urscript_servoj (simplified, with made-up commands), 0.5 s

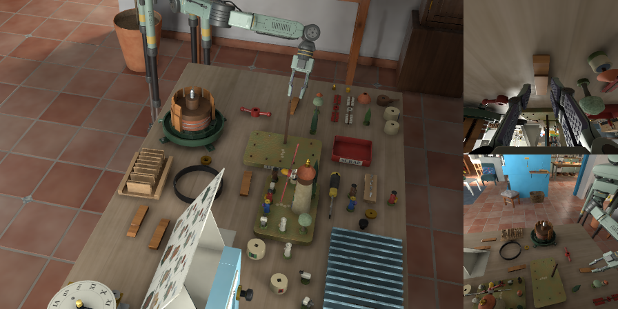R joints -7 104 -108 69 -102 92 -68, 821 320 49, 45 -35 -82, 60 80 -1, 36. Torso joints 612. Base. Camera 2390 -493 1251, -71 24 -66, 31 95 2
servoj([-0.1269, 1.8171, -1.8797, 1.2035, -1.7867, 1.6110, -1.1947])
rq_move(178)
set_torso([0.612])
set_base([0.000, 0.000, 0.0000])

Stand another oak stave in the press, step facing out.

servoj([-0.1223, 1.8034, -1.8865, 1.2135, -1.7981, 1.5913, -1.1877])
set_base([0.000, 0.000, 0.0001])
